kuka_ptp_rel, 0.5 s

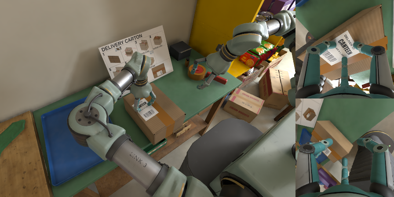R joints 117 46 -89 133 -111 94 49, 409 -136 244, 34 21 -92, -92 -15 -37, 70, tips 0 -43 146, 37 22 147, -38 22 146. L joints 101 26 -98 92 -113 104 34, 519 106 130, 0 0 -100, 100 1 0, 50, tips 0 33 146, 29 -16 147, -28 -17 147. Torso joints 271. Base. Camera 125 335 733, 52 -35 -78, -57 -82 -2

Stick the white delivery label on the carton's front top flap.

R: PTP_REL {A1 0.07, A2 0.03, A3 0.09, A4 0.19, A5 0.01, A6 0.06, A7 0.15}
R: GRIP(69.9)
L: PTP_REL {A1 1.78, A2 -0.36, A3 0.12, A4 -1.51, A5 1.03, A6 1.40, A7 -1.88}
L: GRIP(53.9)
